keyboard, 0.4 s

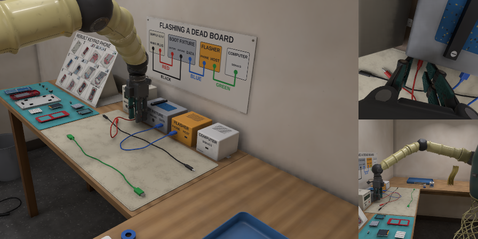R -148 528 1191, 0 100 1, 68 1 -73, 34. Camera 1371, 2 41 91, 100 -4 0

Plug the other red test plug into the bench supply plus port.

> a18 r25 s6 q5
